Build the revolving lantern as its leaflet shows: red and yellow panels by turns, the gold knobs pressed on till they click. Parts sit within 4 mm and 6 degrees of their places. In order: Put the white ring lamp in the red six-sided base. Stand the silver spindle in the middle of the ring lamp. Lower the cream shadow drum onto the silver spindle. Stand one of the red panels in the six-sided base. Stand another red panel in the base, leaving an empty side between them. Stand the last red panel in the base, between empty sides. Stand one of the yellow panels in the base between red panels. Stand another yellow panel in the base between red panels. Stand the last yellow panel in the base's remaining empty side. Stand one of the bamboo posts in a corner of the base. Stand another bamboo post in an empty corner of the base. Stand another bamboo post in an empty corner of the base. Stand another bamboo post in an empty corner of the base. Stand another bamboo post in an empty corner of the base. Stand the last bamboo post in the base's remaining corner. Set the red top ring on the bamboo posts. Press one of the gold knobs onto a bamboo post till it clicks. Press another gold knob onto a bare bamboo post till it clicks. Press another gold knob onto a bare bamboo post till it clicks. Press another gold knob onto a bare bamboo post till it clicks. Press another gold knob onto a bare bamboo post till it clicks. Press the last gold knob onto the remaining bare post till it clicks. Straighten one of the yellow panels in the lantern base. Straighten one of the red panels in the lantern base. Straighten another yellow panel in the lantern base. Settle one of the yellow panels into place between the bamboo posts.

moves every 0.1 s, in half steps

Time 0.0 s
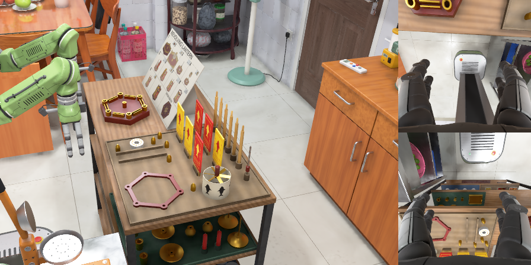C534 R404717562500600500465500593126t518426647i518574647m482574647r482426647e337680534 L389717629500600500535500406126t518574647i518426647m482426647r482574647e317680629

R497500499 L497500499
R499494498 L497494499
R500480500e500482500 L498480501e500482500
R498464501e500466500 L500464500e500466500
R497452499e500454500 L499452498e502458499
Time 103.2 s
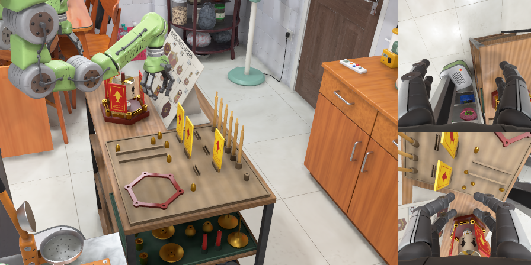C534 R473701617505599491419498442034t519475647i518525647m482525647r482475647e416660571 L358711725500600499599500512126t518574647i518426647m482426647r482574647e341668653

R567510423500520500500
R569510426501518497500e528500480 Le501502502
R569512429500520496500
R565514438501520497500
R559514447501518497500
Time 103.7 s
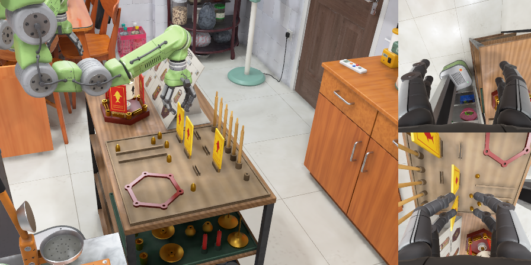C534 R490704600503599490410499457034t519475647i518525647m482525647r482475647e425660567 L358711725500600500599500512126t518574647i518426647m482426647r482574647e341668653

R547512461501516497500
R529512475501514497500
R513510487
R501508494
R498506497
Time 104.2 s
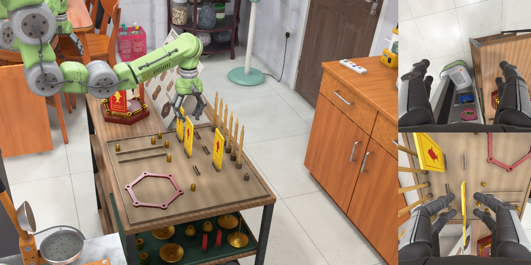C534 R500708593503599490406500467034t519475647i518525647m482525647r482475647e429661566 L358711725500600500599500512126t518574647i518426647m482426647r482574647e341668653

R499504498
hold
hold
hold
hold
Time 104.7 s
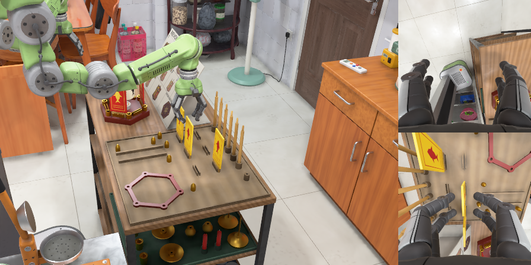C534 R500709593504599490406500467034t519475647i518525647m482525647r482475647e429662566 L358711725500600500599500512126t518574647i518426647m482426647r482574647e341668653

R496498498
hold
hold
R497500499
hold
hold
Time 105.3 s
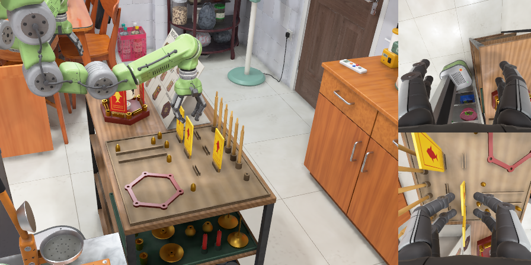C534 R499709593504599490406500467034t519475647i518525647m482525647r482475647e429662566 L358711725500600500599500512126t518574647i518426647m482426647r482574647e341668653

R502512499t500503500i500496500m500497500r500503500
R506524501t500505500i500494500m500495500r500506500
R506526501t500505500m500495500
R502520499t500505500i500494500m500495500r500506500
R499512498t500505500i500494500m500495500r500506500
